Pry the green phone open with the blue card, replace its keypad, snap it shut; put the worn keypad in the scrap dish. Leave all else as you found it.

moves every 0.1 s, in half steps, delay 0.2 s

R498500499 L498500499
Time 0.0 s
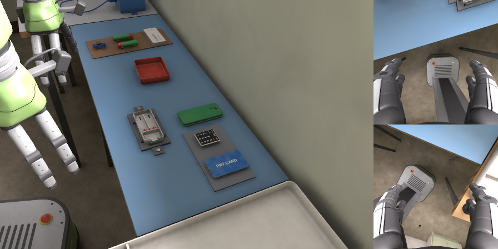C545 R450591324500600508572506431126t518426647i518574647m482574647r482426647e381556298 L435603396510599492511491401126t518574647i518426647m482426647r482574647e357566395

L498500499
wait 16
R500498500 L500498500t500499500i500501500m500501500r500499500
R505500498501494498500t500506500i500494500m500494500r500506500 L507498498508498495500t500494500i500506500m500506500r500494500
R510500495499486497500t500512500i500489500m500489500r500511500 L516498497519496490500t500488500i500512500m500512500r500488500
R519500494499478497500t500511500i500489500m500489500r500511500 L530494499529490481500t500489500i500512500m500512500r500488500
R528500494498468495500t500509499i500490499m500490499r500510499 L548488503535484469500t500491500i500511500m500511500r500489500
R537502488498458495500t500506500i500489500m500489500r500511500 L571472510539478448500t500494500i500511500m500511500r500489500
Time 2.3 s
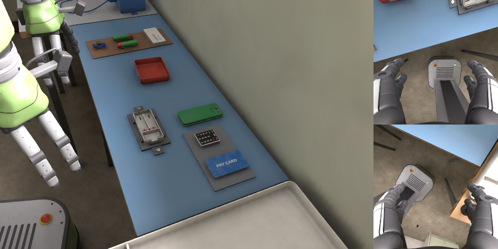C545 R452591323500600508577505436114t518435647i518565647m482565647r482435647e384557299 L438602396515599502513500401113t518565647i518435647m482435647r482565647e357568396

R542502486498452495500t500505500i500489500m500489500r500511500 L589454519539472431500t500495500i500511500m500511500r500489500
R544502485497448492500t500505500i500488500m500488500r500512500e536504507 L596434524533472418500t500495500i500511500m500511500r500489500e499520508
R546500485497446492500t500507500i500489498m500489498r500511498 L597420526525476411500t500493500i500511497m500511497r500489497
R544498485496446494500t500508500i500489493m500489493r500511493 L591406526516486406500t500492499i500511492m500511492r500489492
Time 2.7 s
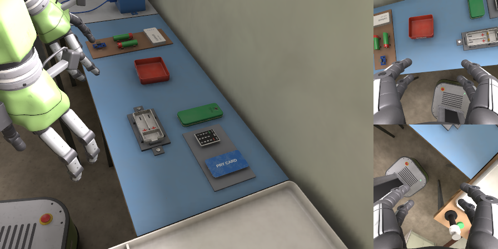C545 R460592321501600507593501464092t518444647i518552647m482552647r482448647e391559300 L455595400549581534535517408091t518556647i518449647m482449647r482551647e357574399

R545496483496444494500t500508500i500488487m500488487r500512487e537490503 L584398521513494402500t500491500i500505496m500505496r500495496e487520506
R548496482496442494500t500509497i500495493m500495493r500505493 L574398509511506408500t500491496i500504494m500504494r500496494
R548494480496442494500t500509493i500496493m500496493r500504493 L564406494512520417500t500491493
R548494480497442497500t500509490e538482502 L555426474512534430500t500493497i500508496m500508496r500492496
